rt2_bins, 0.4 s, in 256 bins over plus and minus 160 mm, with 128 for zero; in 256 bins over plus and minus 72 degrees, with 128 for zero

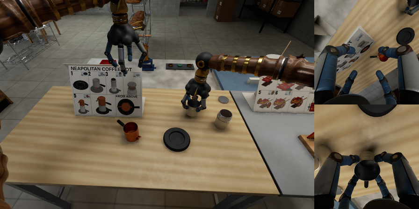R 735 -183 78, 0 0 -100, 91 42 0, 69, tips 0 -43 179, 45 0 178, 0 46 179, -44 0 178. L 740 179 332, 0 0 -100, 0 -100 0, 100, tips 0 60 179, 59 0 179, 0 -59 179, -59 0 179. Base. Camera 121 4 678, 71 4 -70, 5 -100 0

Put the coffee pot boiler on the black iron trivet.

0 92 147 157 128 128 99 184 128 128 128 128 128 128 128 128 128 128 128 128 128 128 128 128 128 128 124 128 128 128 128 128 128 128 128 128 128 128 128 128 128 128
